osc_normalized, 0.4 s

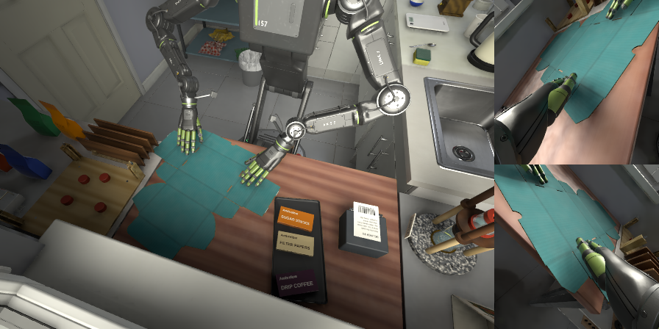R 371 -240 -12, 1 1 -100, 95 31 2, 31, tips 56 104 74, 27 144 96, 4 155 100, -18 145 98, -39 121 88. L 419 95 -14, 1 -2 -100, -83 56 -2, 30, tips 55 -104 74, 26 -143 98, 4 -156 99, -18 -145 98, -39 -121 88. Base. Camera 898 232 770, -51 -22 -83, -39 92 -1

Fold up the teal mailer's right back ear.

[-0.200, -0.017, -0.005, -0.002, -0.007, 0.250, 0.42, 0.000, 0.000, 0.000, 0.000, 0.000, 0.000, 0.003, -0.015, 0.009, 0.000, 0.000, 0.000, 0.000, 0.000, 0.000, -0.255, -0.025, 0.006, -0.005, 0.006, 0.122, 0.40, 0.000, 0.000, 0.000, 0.002, -0.005, -0.012, -0.001, 0.013, 0.013, 0.000, 0.000, 0.000, 0.000, 0.000, 0.000, 0.000, 0.000, 0.000]
